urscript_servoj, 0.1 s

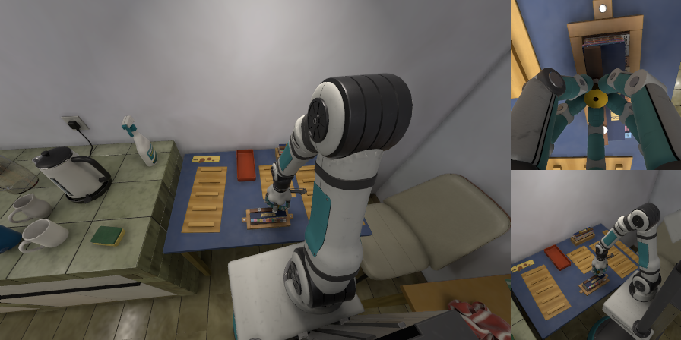R joints 5 15 141 0 24 -115, 388 -29 96, 0 0 -100, -35 94 0, 21, tips 0 -19 147, 17 -6 146, 11 15 147, -10 15 147, -17 -5 147. Torso joints 702. Base. Camera 16 168 844, 62 -16 -77, -24 -97 0
servoj([0.0879, 0.2590, 2.4634, -0.0056, 0.4189, -2.0143])
rq_move(222)
set_thumb([0.000, -0.019, 0.147])
set_index([0.017, -0.006, 0.146])
set_middle([0.011, 0.015, 0.147])
set_ring([-0.010, 0.015, 0.147])
set_little([-0.017, -0.005, 0.147])
set_torso([0.702])
set_base([0.000, 0.000, 0.0000])

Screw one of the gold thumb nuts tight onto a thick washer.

servoj([0.0898, 0.2694, 2.4695, 0.0110, 0.3936, -2.0314])
rq_move(246)
set_thumb([0.000, -0.015, 0.145])
set_index([0.014, -0.005, 0.145])
set_middle([0.008, 0.010, 0.144])
set_ring([-0.007, 0.010, 0.144])
set_little([-0.011, -0.003, 0.144])
